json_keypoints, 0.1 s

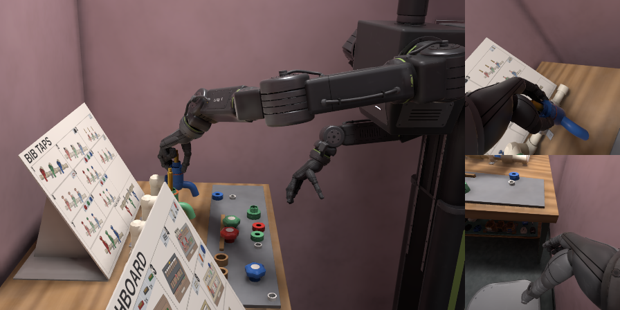R 207 -198 -25, -3 54 -84, 84 -44 -31, 81, tips 13 -10 103, 18 89 104, 3 90 105, -11 90 102, -24 88 86. L 585 -90 120, 0 0 -100, -87 50 0, 28, tips 11 -18 104, 21 -58 105, 5 -58 105, -8 -36 46, -18 -35 43. Camera 573 1100 570, -11 -94 -33, -99 10 3
{"right": {"points": [210.5, -263.3, 76.1, 165.0, -176.1, -9.1, 249.4, -220.8, -40.5], "thumb": [12.6, -10.4, 103.3], "index": [17.7, 89.0, 104.3], "middle": [3.3, 89.6, 105.3], "ring": [-10.5, 89.9, 102.2], "little": [-23.7, 87.8, 85.8]}, "left": {"points": [585.3, -90.1, 240.1, 564.4, -78.4, 120.2, 605.6, -102.2, 120.1], "thumb": [11.1, -17.9, 104.1], "index": [20.8, -57.7, 105.2], "middle": [4.7, -58.4, 104.9], "ring": [-8.5, -35.6, 46.5], "little": [-18.3, -35.0, 42.5]}}

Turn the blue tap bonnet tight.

{"right": {"points": [210.5, -263.3, 76.2, 164.9, -176.2, -9.1, 249.4, -220.9, -40.5]}, "left": {"points": [585.9, -89.6, 241.2, 572.2, -80.1, 121.3, 598.6, -99.3, 121.2], "thumb": [13.5, -47.6, 93.5], "index": [18.1, -42.2, 100.3], "middle": [4.5, -46.3, 100.1], "ring": [-8.8, -35.0, 47.1], "little": [-17.9, -35.0, 42.4]}}
